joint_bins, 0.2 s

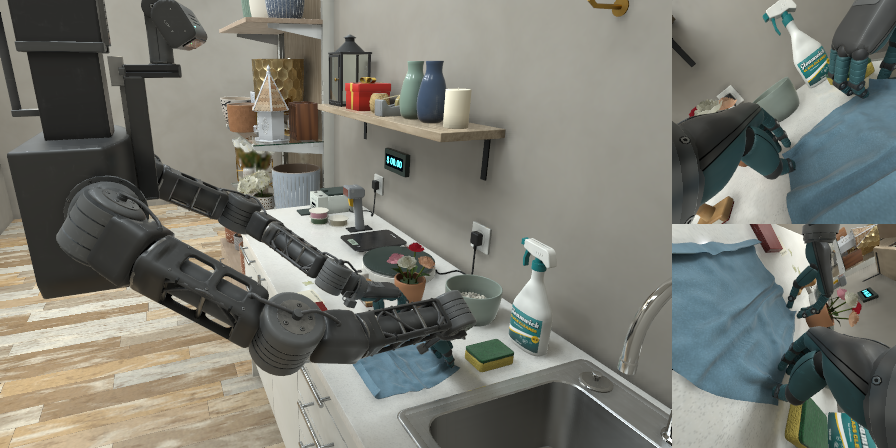R joints 55 33 -56 52 97 -55 -98, 696 -246 929, 41 -1 -91, 3 100 0, 27, tips 15 27 125, 21 68 126, 4 70 126, -13 70 123. L joints 61 6 -91 67 4 -59 87, 663 -64 933, 36 -1 -93, -93 4 -36, 21, tips 16 -30 125, 22 -66 126, 3 -67 126, -14 -68 122. Torso joints 457. Base. Camera 134 -1006 1571, 34 88 -33, 93 -36 0

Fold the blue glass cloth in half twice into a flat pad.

128 129 128 129 128 128 129 105 128 129 128 128 128 128 128 128 128 129 130 127 131 127 133 124 150 129 110 106 128 130 128 128 127 127 130 127 127 129 125 127 128 128 128 128
